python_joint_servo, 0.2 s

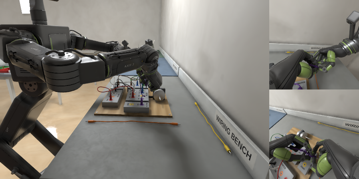R joints 78 36 -78 83 104 -61 43, 521 -42 165, -49 56 -66, 87 31 -38, 1, tips 18 35 106, 22 56 108, 6 45 62, -10 43 56, -22 42 51. L joints 74 38 -83 113 33 -45 112, 518 -28 186, 9 -75 -65, -100 -7 -7, 0, tips 15 -40 124, 24 -57 126, 5 -52 124, -10 -41 57, -22 -41 52. Torso joints 414. Base. Camera 518 -798 407, -6 94 -33, 100 6 0
right.servo_j([1.366, 0.626, -1.356, 1.445, 1.808, -1.060, 0.755])
right.gripper.move(0.001)
right.move_thumb(0.018, 0.035, 0.106)
right.move_index(0.022, 0.056, 0.108)
right.move_middle(0.006, 0.045, 0.062)
right.move_ring(-0.010, 0.043, 0.056)
right.move_little(-0.022, 0.042, 0.051)
left.servo_j([1.297, 0.659, -1.457, 1.968, 0.572, -0.785, 1.961])
left.gripper.move(0.000)
left.move_thumb(0.015, -0.040, 0.124)
left.move_index(0.024, -0.057, 0.126)
left.move_middle(0.005, -0.052, 0.124)
left.move_ring(-0.010, -0.041, 0.057)
left.move_little(-0.022, -0.041, 0.052)
torso.move(0.414)
base.move(0.000, 0.000, 0.000)

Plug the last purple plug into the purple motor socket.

right.servo_j([1.365, 0.628, -1.355, 1.449, 1.807, -1.058, 0.755])
right.gripper.move(0.008)
right.move_thumb(0.017, 0.029, 0.108)
right.move_index(0.023, 0.061, 0.108)
right.move_middle(0.006, 0.045, 0.063)
left.servo_j([1.296, 0.658, -1.457, 1.965, 0.571, -0.784, 1.961])
left.move_thumb(0.017, -0.058, 0.117)
left.move_index(0.021, -0.047, 0.122)
left.move_middle(0.005, -0.047, 0.121)
left.move_ring(-0.010, -0.042, 0.057)
left.move_little(-0.021, -0.042, 0.051)
